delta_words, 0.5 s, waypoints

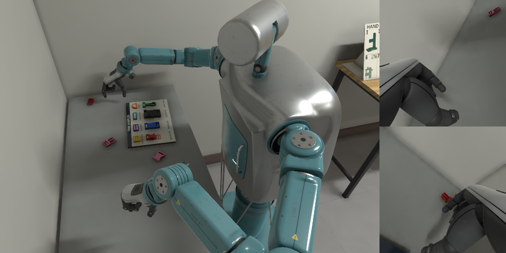R -342 800 1093, 1 100 0, -100 1 -8, 50, tips 15 2 125, 15 91 126, 7 44 74. L -122 699 418, 0 100 0, 96 0 -27, 25, tips 15 -19 124, 15 -75 126, 7 -43 74. Base. Camera 852, 1 67 74, 100 -2 0

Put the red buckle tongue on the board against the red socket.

R left 116 down 4 away 7 cw 3 close 1t500500500i500500500m500500500 L right 0 tipaway 0 close 1t500500500i500500500m500500499 B500500500
